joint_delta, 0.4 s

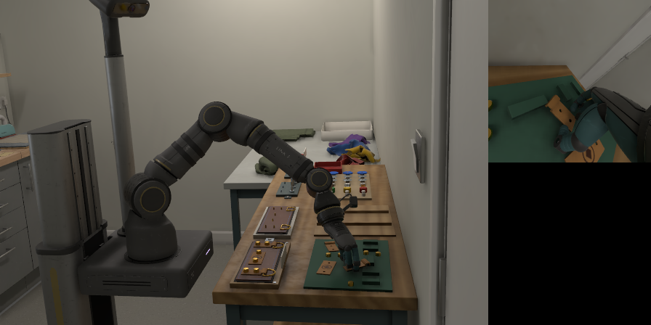R joints -36 45 -46 94 -5 33 81, 572 -71 6, 12 5 -99, 36 -93 0, 18, tips 14 18 91, 14 61 91, 5 37 62. Torso joints 525. Base. Camera 585 -1309 546, -19 96 -22, 98 19 -6

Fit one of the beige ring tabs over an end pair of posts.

R500500500500500500500493t500505500i500494500m500500500 B500500500
